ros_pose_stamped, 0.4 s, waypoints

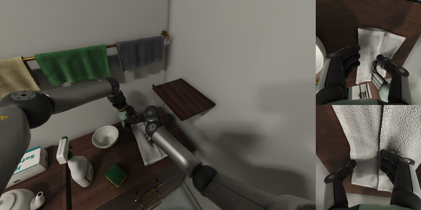R 600 -66 28, 12 -10 -99, -35 93 -13, 59, tips 0 -39 145, 23 36 147, 0 37 147, -23 38 147. L 667 65 89, 4 -25 -97, 34 -91 25, 40, tips 0 30 145, 23 -28 146, 0 -28 147, -23 -28 146. Base. Head -8 42. Camera 139 -11 706, 73 -10 -67, -14 -99 0
right_pose: {position: {x: 0.6001, y: -0.0657, z: 0.0284}, orientation: {x: -0.182, y: 0.980, z: -0.058, w: 0.050}}
right_gripper: {position: 0.0591}
right_thumb: {thumb_x: 0.0000, thumb_y: -0.0395, thumb_z: 0.1450}
right_index: {index_x: 0.0230, index_y: 0.0359, index_z: 0.1467}
right_middle: {middle_x: 0.0000, middle_y: 0.0373, middle_z: 0.1465}
right_ring: {ring_x: -0.0230, ring_y: 0.0377, ring_z: 0.1465}
left_pose: {position: {x: 0.6665, y: 0.0649, z: 0.0894}, orientation: {x: 0.976, y: 0.176, z: -0.005, w: 0.129}}
left_gripper: {position: 0.0401}
left_thumb: {thumb_x: 0.0000, thumb_y: 0.0297, thumb_z: 0.1449}
left_index: {index_x: 0.0230, index_y: -0.0277, index_z: 0.1463}
left_middle: {middle_x: 0.0000, middle_y: -0.0280, middle_z: 0.1465}
left_ring: {ring_x: -0.0230, ring_y: -0.0281, ring_z: 0.1464}
base: {forward: 0.0000, left: 0.0000, turn_left: 0.000}
head: {pan: -0.140, tilt: 0.732}

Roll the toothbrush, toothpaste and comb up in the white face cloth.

right_pose: {position: {x: 0.5971, y: -0.0594, z: 0.0269}, orientation: {x: -0.181, y: 0.981, z: -0.045, w: 0.047}}
right_gripper: {position: 0.0606}
right_thumb: {thumb_x: 0.0000, thumb_y: -0.0390, thumb_z: 0.1450}
right_index: {index_x: 0.0230, index_y: 0.0416, index_z: 0.1476}
right_middle: {middle_x: 0.0000, middle_y: 0.0386, middle_z: 0.1467}
right_ring: {ring_x: -0.0230, ring_y: 0.0375, ring_z: 0.1465}
left_pose: {position: {x: 0.6667, y: 0.0652, z: 0.0893}, orientation: {x: 0.976, y: 0.174, z: -0.004, w: 0.128}}
left_gripper: {position: 0.0403}
left_thumb: {thumb_x: 0.0000, thumb_y: 0.0303, thumb_z: 0.1447}
left_index: {index_x: 0.0230, index_y: -0.0280, index_z: 0.1463}
left_middle: {middle_x: 0.0000, middle_y: -0.0284, middle_z: 0.1466}
left_ring: {ring_x: -0.0230, ring_y: -0.0277, ring_z: 0.1465}
base: {forward: 0.0001, left: -0.0001, turn_left: 0.001}
